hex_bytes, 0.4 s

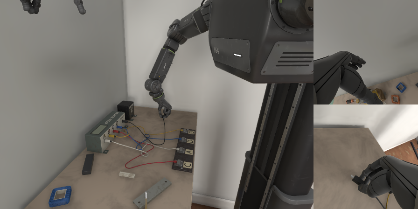R 39 441 920, -20 98 3, 96 18 23, 5, tips 13 30 104, 20 49 105, 5 46 105, -8 35 48, -18 35 43. L -213 -44 432, 0 100 0, 100 0 9, 81, tips 13 10 103, 18 -89 104, 3 -90 105, -11 -90 102, -24 -88 86. Base. Camera 487, 0 37 93, 100 -1 0

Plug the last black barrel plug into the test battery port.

9386B384E9787194C9FFF8008008008008008008008008008008008007FD80D803800800800800800800000800800800800800800800800800800800800800800800800800800
